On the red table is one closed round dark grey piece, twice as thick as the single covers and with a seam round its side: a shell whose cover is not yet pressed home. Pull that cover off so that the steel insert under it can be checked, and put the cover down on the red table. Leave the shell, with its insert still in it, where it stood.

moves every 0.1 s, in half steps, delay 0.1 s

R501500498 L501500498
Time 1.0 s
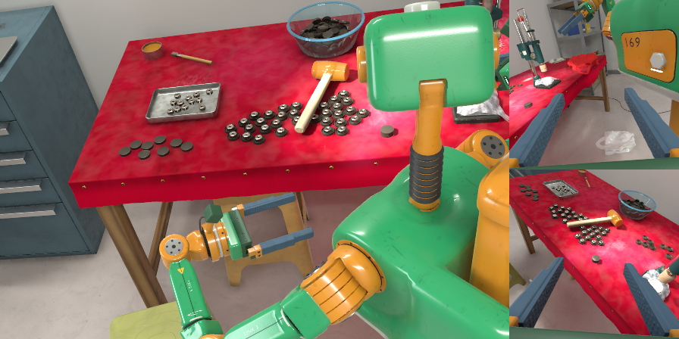C542 R574671485448551568576492564080e621688433 L492693427595507530530506405080e454703363

R496506505498502499500
R491518515495504497494
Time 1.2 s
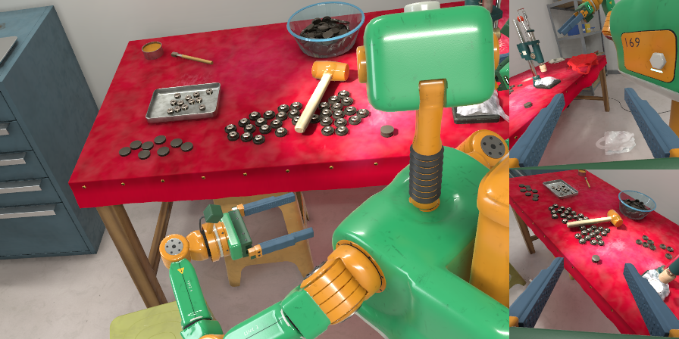C542 R574671485448551568576492564080e621688432 L492693427595507530530506405080e454703363

R484532530492508498500
R479544541488512497494
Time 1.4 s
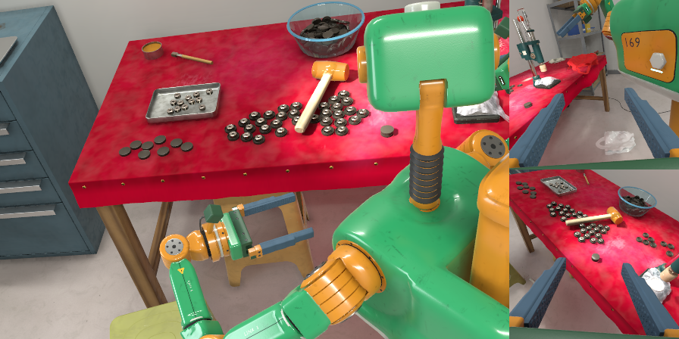C542 R573674488450554568578493563074e622688433 L492693427595507530530506405080e454703363

R474554552485516495500
R467566562483520494494
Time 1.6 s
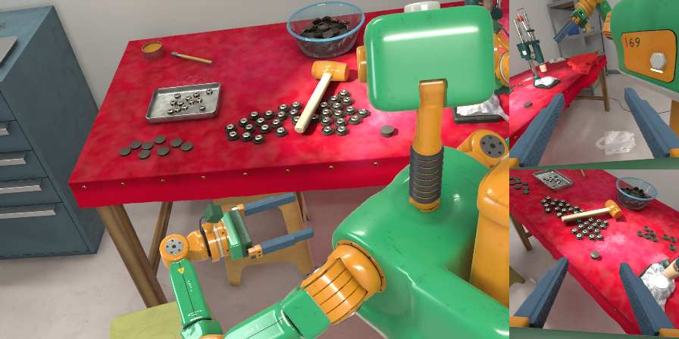C542 R570679493454558567580495559068e622687433 L492693427595508530530506405080e454703363

R464572567480522495500
R464574567481522493500
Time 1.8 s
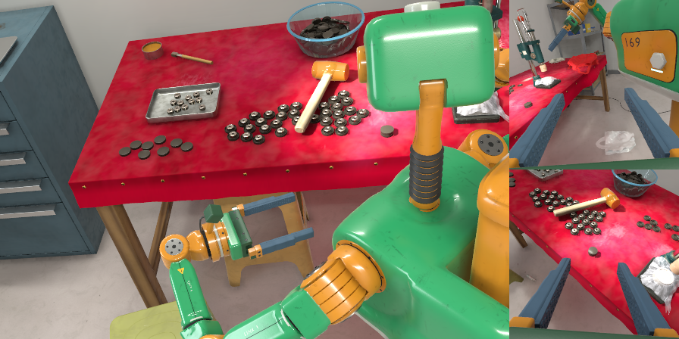C542 R566687500460564566584497554062e622683436 L492693427595508530530506405080e454703363

R467574566483522494500
R466572563483520494500
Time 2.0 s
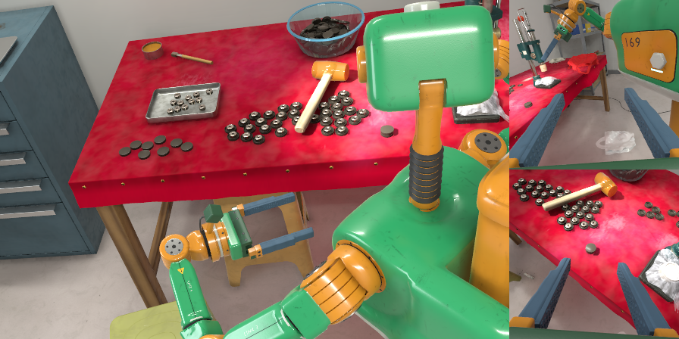C542 R562695507467570564588499547062e621678443 L492693427595508530530506405080e454703363

R466574563482520496500
R466576563483520494497
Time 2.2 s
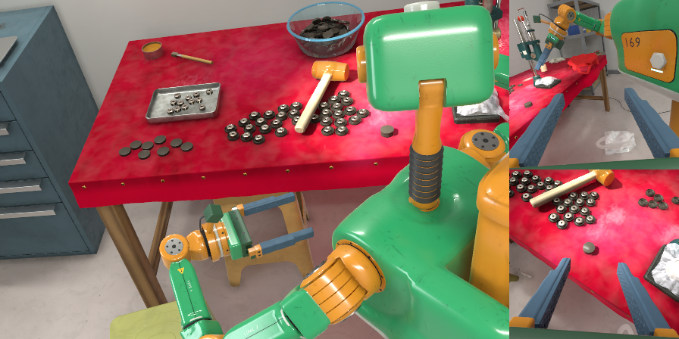C542 R558703514473575560591500541062e619675451 L492693427595508530530506405080e454703363

R466572563485520495500
R467572562485520495500
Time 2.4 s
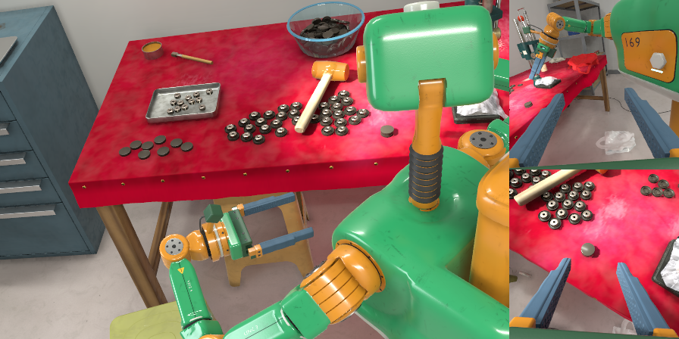C542 R555712521479580557594500535059e614673460 L492693427595508530530506405080e453703363

R470566554485518495500
R474558545488516497500
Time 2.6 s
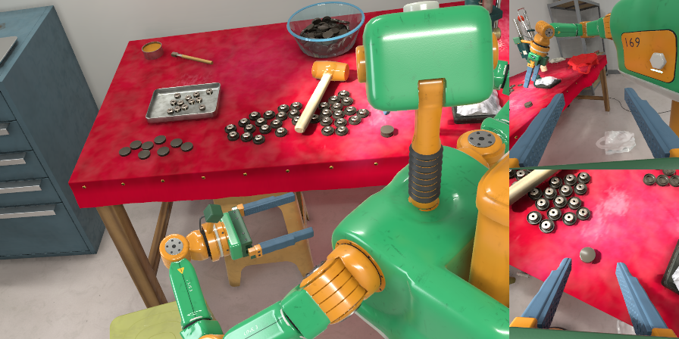C542 R551720527484584553596500528059e607673468 L492693427595508530530506405080e454703363

R480542533492512498500
R487530523495508497500
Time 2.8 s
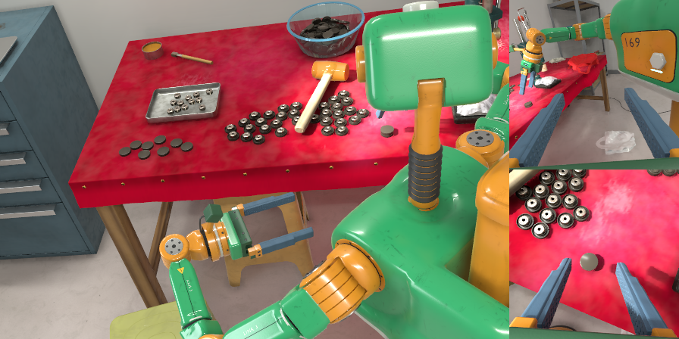C542 R548726531488586549597500523059e601674473 L492693427595508530530506405080e454703363

R491516514498504499500
hold
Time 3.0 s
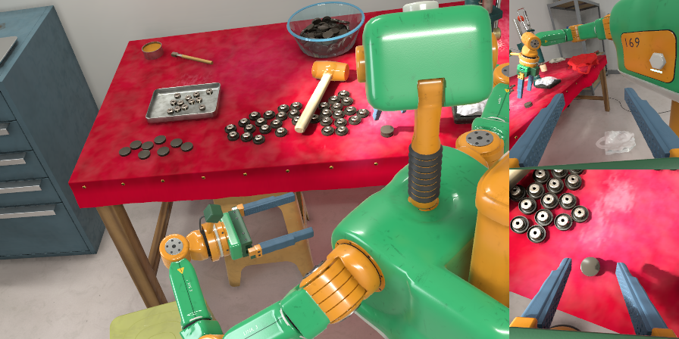C542 R547728534490587547598500521059e597675476 L492693427595508530530506405080e454703363

hold
hold
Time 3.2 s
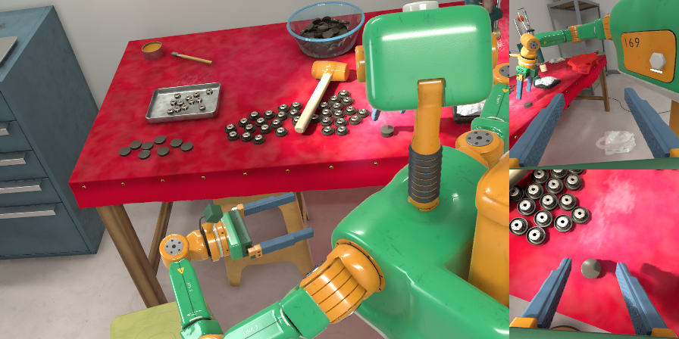C542 R547729534490587548598500520059e596675476 L492693427595508530530506405080e454703363

R500500500
R500502500
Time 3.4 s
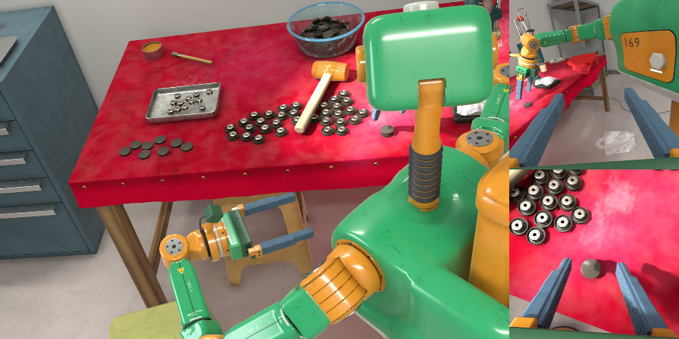C542 R547729534490587548598500520059e596675476 L492693427595507530530506405080e454703363

R498512499
R496524498500500500495
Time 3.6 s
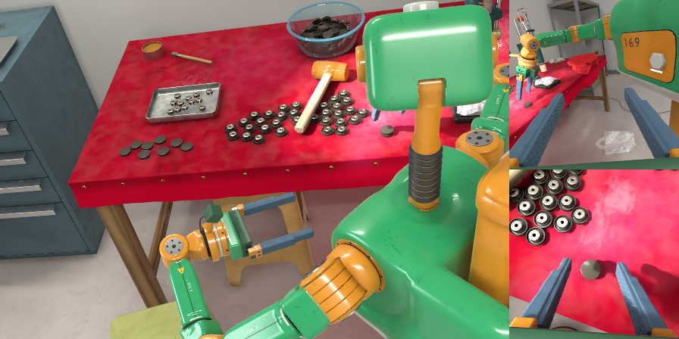C542 R547729534490587548598500520059e596675476 L492693427595507530530506405080e454703363

R496534500
R496538500500500500492
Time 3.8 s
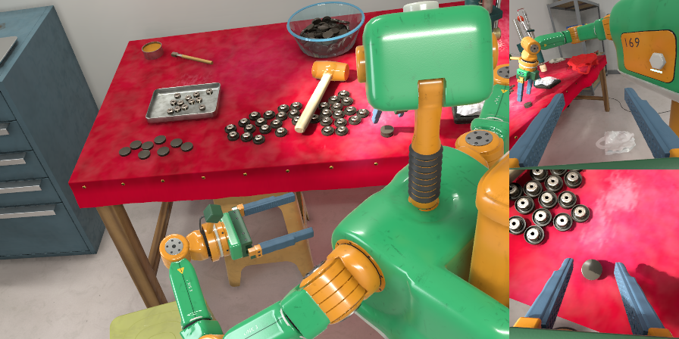C542 R546733534490587548598500521054e596676477 L492693427595507530530506405080e454703363

R498532499
R499524497500500500497
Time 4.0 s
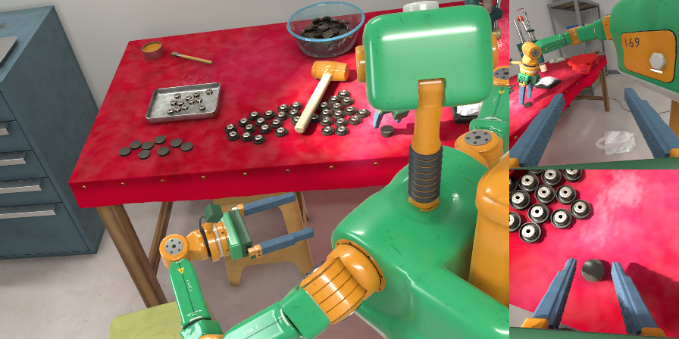C542 R546737535490587548598500521047e595677477 L492693427595508530530506405080e454703363

R501516498
R501510498
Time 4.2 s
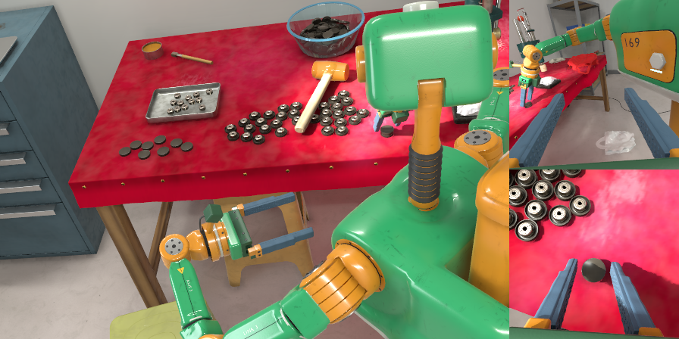C542 R546739534490587548598500520044e595678477 L492693427595508530530506405080e454703363

hold
hold
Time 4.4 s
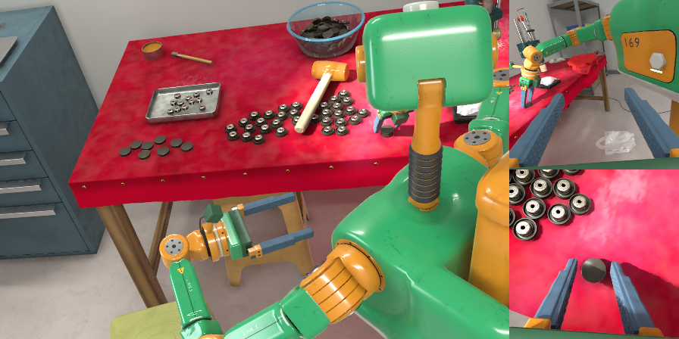C542 R546740535490587548598500520044e594678477 L492693427595507530530506405080e454703363

R499498497500500500492
hold
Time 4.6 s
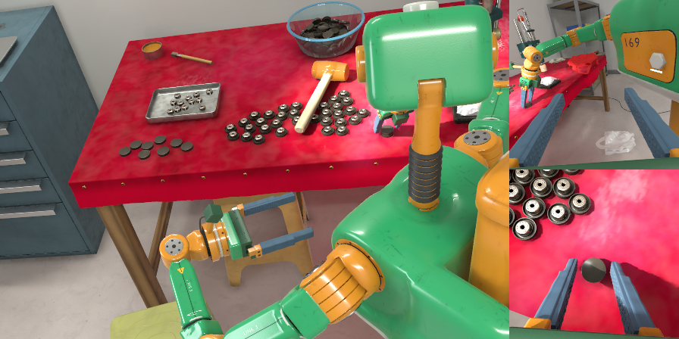C542 R546740534490587548598500520036e594678477 L492693427595507530530506405080e454703363

R501500498502500501492
R501500498
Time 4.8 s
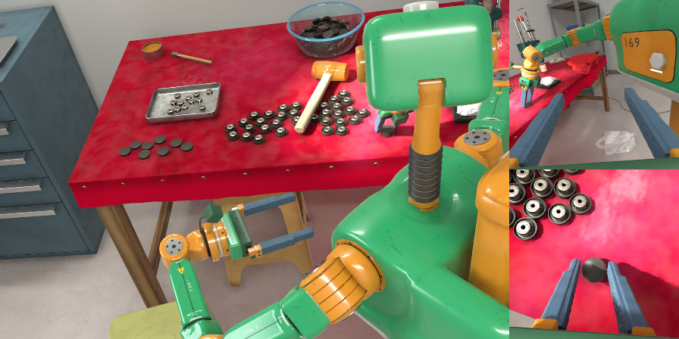C542 R546740534490587548598500520033e594678477 L492693427595507530530506405080e454703363

hold
hold
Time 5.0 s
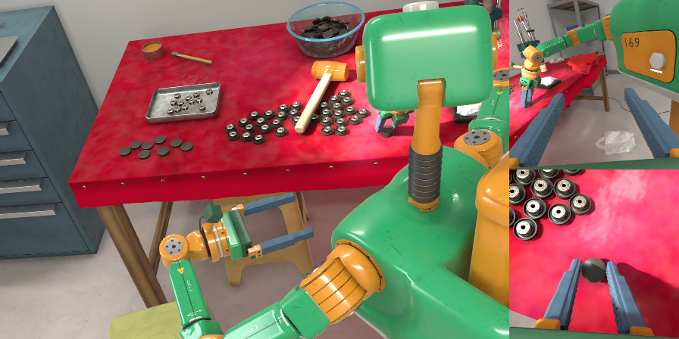C542 R546740534490587548598500520033e595678477 L492693427595507530530506405080e454703363

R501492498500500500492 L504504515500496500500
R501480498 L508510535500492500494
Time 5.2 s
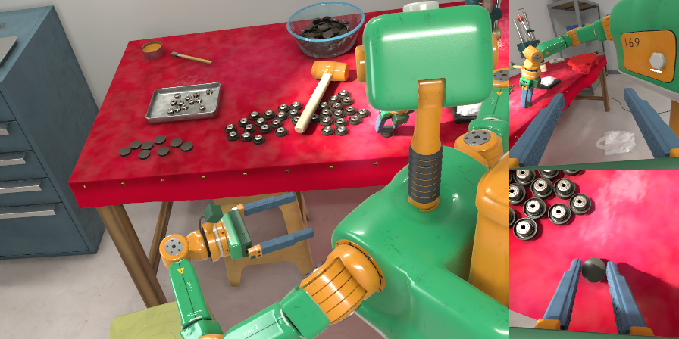C542 R546740534490587548598500520033e595678477 L492693427595507530530506405080e454703363

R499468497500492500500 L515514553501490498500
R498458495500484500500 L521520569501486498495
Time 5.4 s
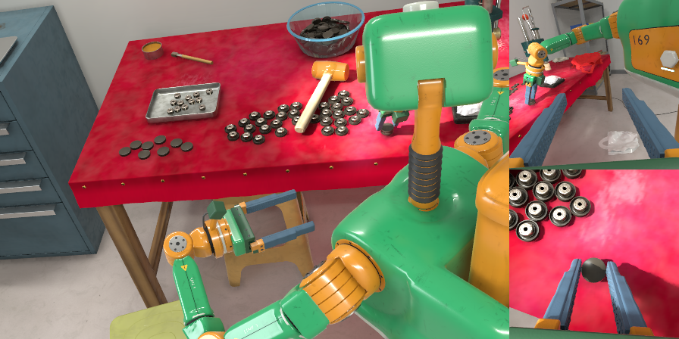C542 R546738534490587548598500521033e595678477 L493695432594507533533506406074e454704365

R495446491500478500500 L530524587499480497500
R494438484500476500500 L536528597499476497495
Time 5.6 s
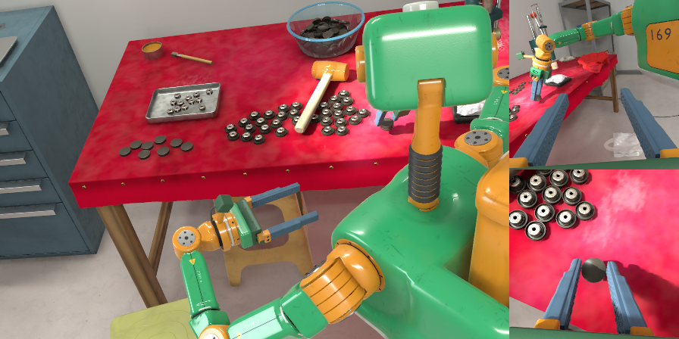C542 R546733534486587547596500528034e596677476 L495697440592506538537506407069e455706369

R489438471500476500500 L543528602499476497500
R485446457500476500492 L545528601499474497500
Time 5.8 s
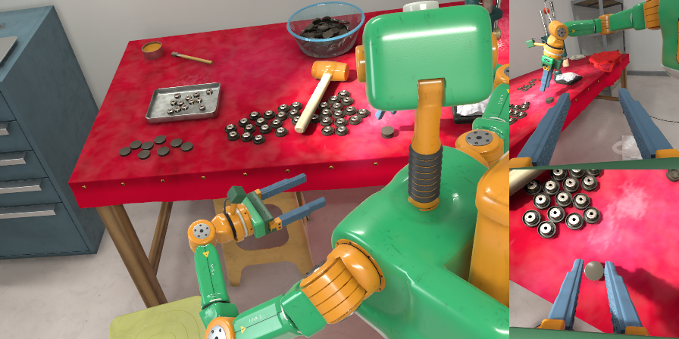C542 R545726532482587546593500536025e598675475 L499700451589505545544505411064e457708374

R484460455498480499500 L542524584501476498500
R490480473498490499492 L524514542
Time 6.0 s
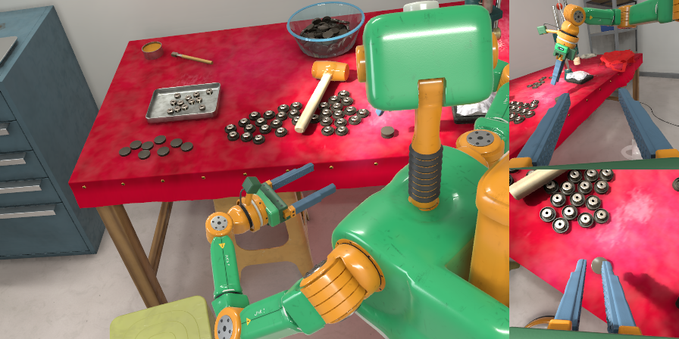C542 R543721528479587545590500543020e600674474 L504702461586504552551504414064e460711380

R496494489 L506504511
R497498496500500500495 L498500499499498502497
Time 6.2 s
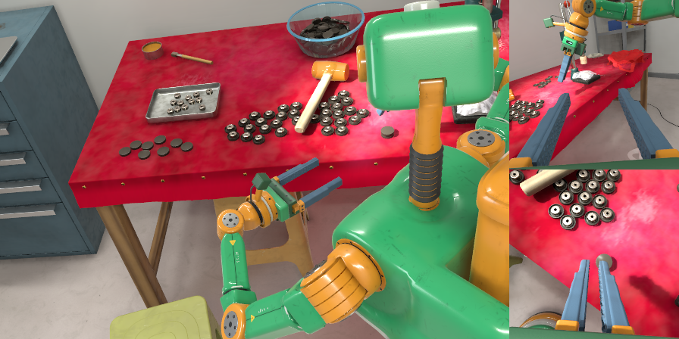C542 R543719526478587544589500546012e600674474 L506703465584503554554505416064e463712382

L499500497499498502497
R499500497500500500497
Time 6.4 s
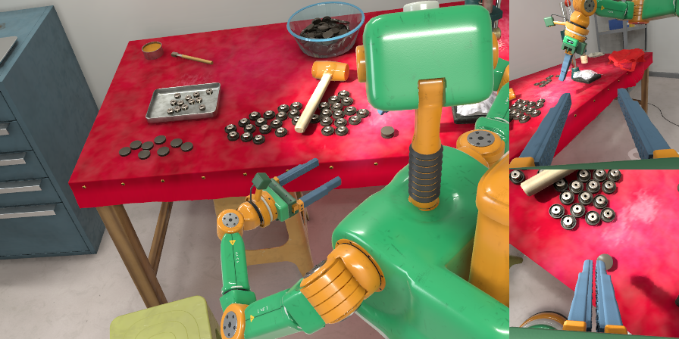C542 R542719526478587544589500546004e600674474 L506703465584504555555505416061e462712382

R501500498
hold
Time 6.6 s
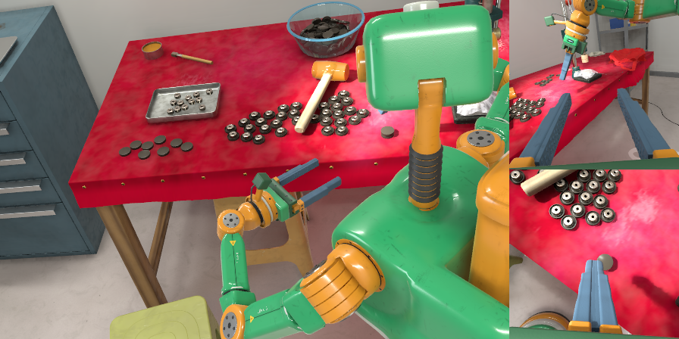C542 R542719526478587544589500546000e600674474 L506703465583504555555505417061e462712382

R499498497500500500540
R502504501500504500540
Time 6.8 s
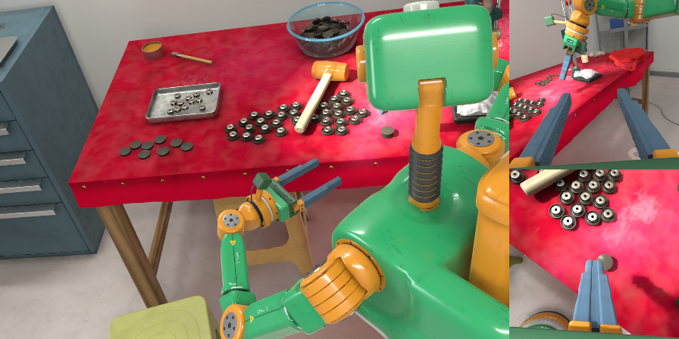C542 R543719526478587543589500546000e600674474 L506704465583504555555505417061e462712382

R506512507500508500540
R508524515500514500532
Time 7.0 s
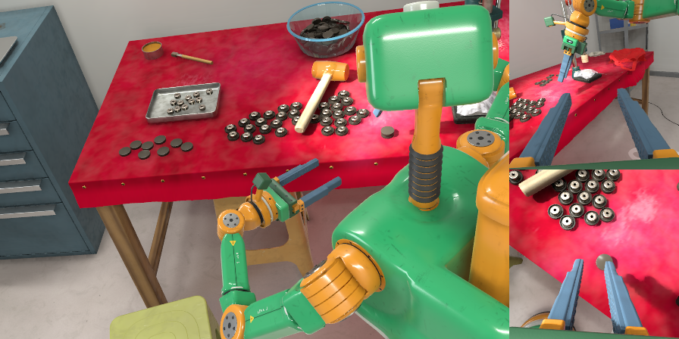C542 R543720527479587544590500544039e600674474 L506703465583504555555505417061e462712382

R511534523502520501500
R512538526502524501500
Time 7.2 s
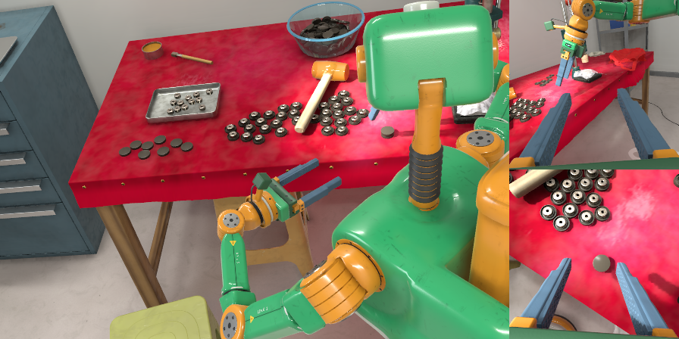C542 R544723529481587545592500539060e599674474 L506703465583504555555505417061e462712382

R513540524500526500500
R510532516501522498500
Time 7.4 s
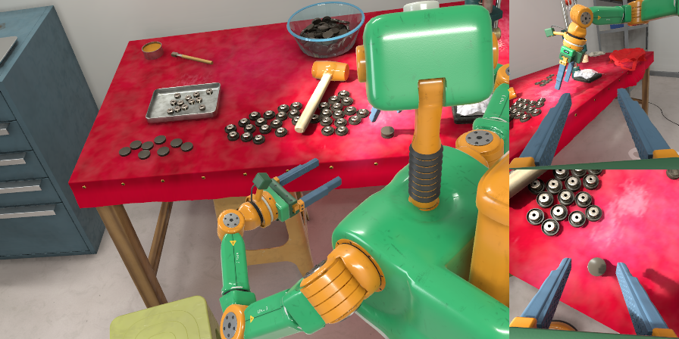C542 R545727532485587546595500531060e598675475 L506703465583504555555505417061e462712382

R506524507503516499500
R503514499502510501500
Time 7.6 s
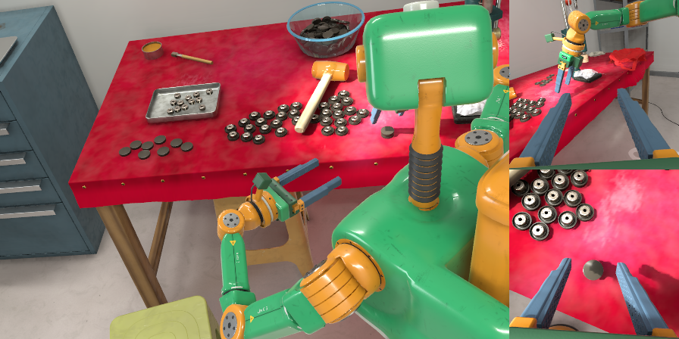C542 R546731533489587547597500524060e596676476 L506704465583504555555505417061e462712382

hold
R499500497
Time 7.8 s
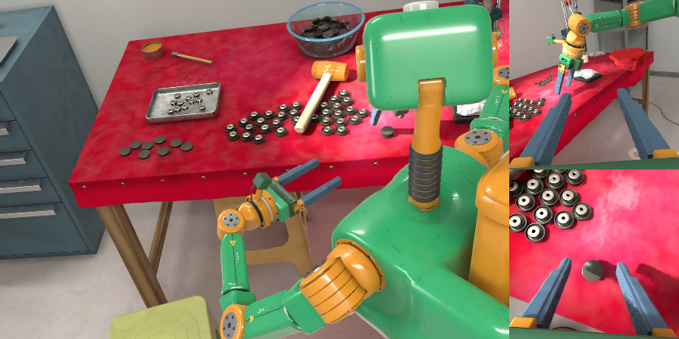C542 R546732533490587548598500520060e596676476 L506703465583504555555505417061e462712382

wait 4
R500496496
hold
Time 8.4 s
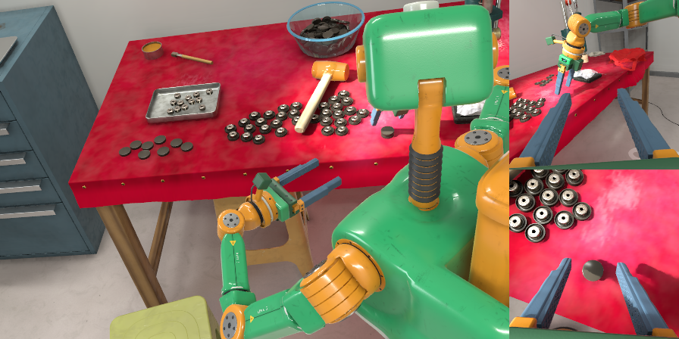C542 R546732533490587548598500521060e596677476 L506703465583504555555505417061e462712382

hold
R499502497
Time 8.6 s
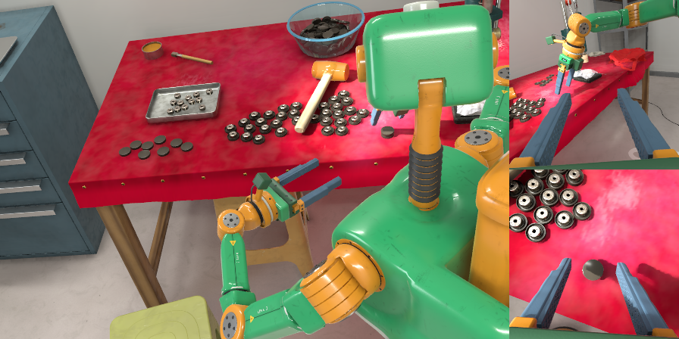C542 R546732533490587548598500521060e596676476 L506703465583504555555505417061e462712382

R499512497
R500524496500500500492
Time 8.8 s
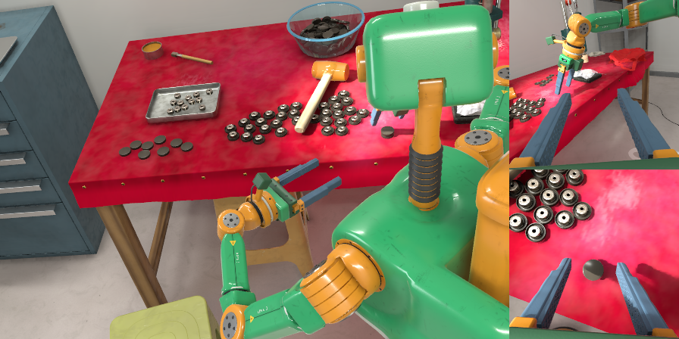C542 R546733533490587548598500521060e596677476 L506703465583504555555505417061e462712382

R500530496
R499530497
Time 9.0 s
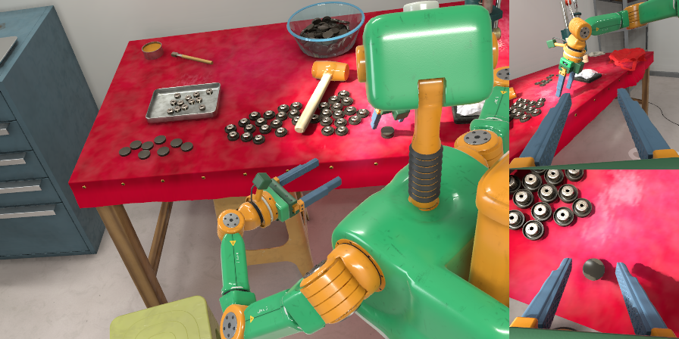C542 R546736533490587548598500521052e596677476 L506703465583504555555505417061e462712382

R501522498500500500492
R501512498
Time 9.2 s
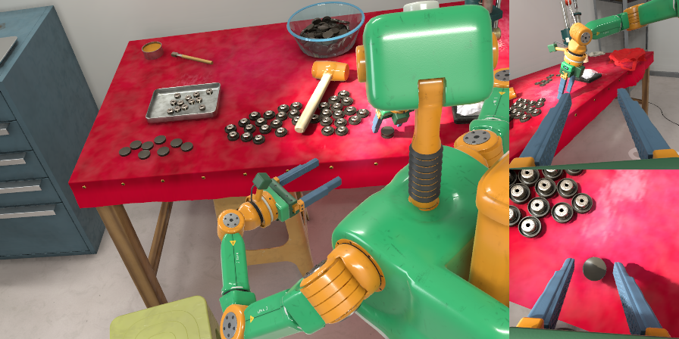C542 R546739533490587548598500521044e595678477 L506703465583504555555505417061e462712382

R501506498
hold
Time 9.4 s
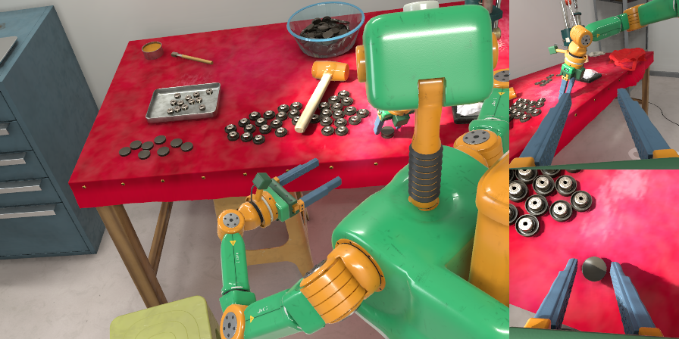C542 R546740533490587548598500521044e595678477 L506703465583504555555505417061e462712382

R499498497
R499498497501500498492
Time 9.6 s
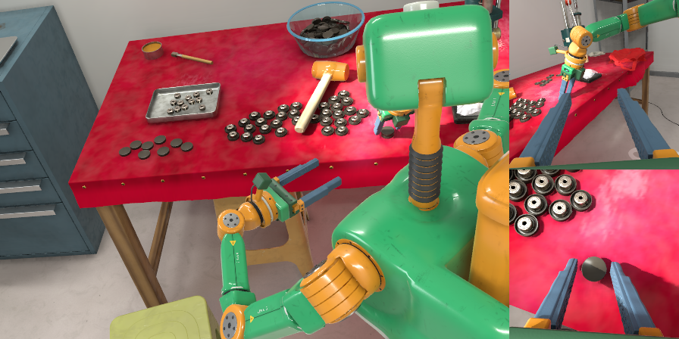C542 R546740533490587548598500521044e595678477 L506703465583504555555505417061e462712382

hold
R499498497500500500492
